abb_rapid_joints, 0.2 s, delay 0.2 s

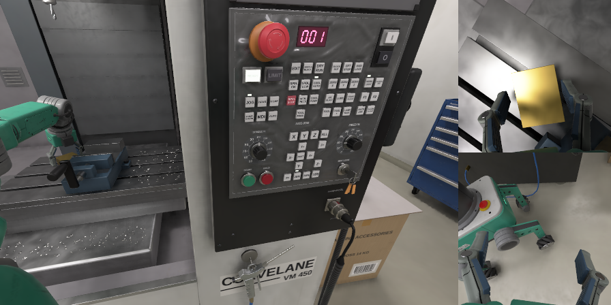R joints 44 56 52 90 49 -19 17, 209 -298 487, 15 69 -71, 74 -55 -38, 116. L joints 132 85 45 39 81 79 51, 273 986 945, -4 31 -95, 99 11 -1, 78. Torso joints 280. Base. Head 38 26. Camera 113 59 1315, 71 55 -44, 61 -79 0
T_ROB_R: MoveAbsJ [43.6,55.6,52.5,90.4,48.9,-18.9,16.7], vmax, fine, tool0;
T_ROB_R: g_MoveTo 116.0;
T_ROB_L: MoveAbsJ [131.8,85.1,44.6,39.1,81.0,78.7,50.6], vmax, fine, tool0;
T_ROB_L: g_MoveTo 78.0;
Set_torso [279.8];
Set_base [0.0,0.0,0.0];
Set_head [37.9,26.1];

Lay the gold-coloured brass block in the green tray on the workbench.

T_ROB_L: MoveAbsJ [129.4,84.6,43.8,38.2,83.6,76.8,50.4], vmax, fine, tool0;
Set_base [0.0,0.1,0.0];
